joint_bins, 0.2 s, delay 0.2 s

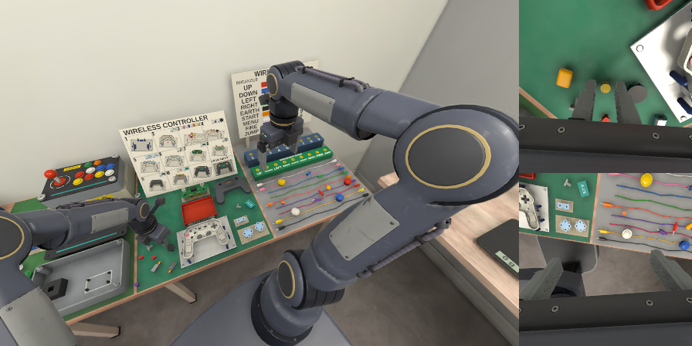R joints 25 -6 15 100 -18 83 -8, 338 -345 1124, 0 0 -100, 0 -100 0, 110. L joints -16 54 -1 95 -28 41 -18, 481 69 822, 0 0 -100, -84 -55 0, 23. Torso joints 516. Base. Camera 36 -48 1528, 53 -40 -75, -60 -80 0

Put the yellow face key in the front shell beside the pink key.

128 128 128 128 128 128 128 255 128 128 128 128 128 128 128 22 128 128 128 128
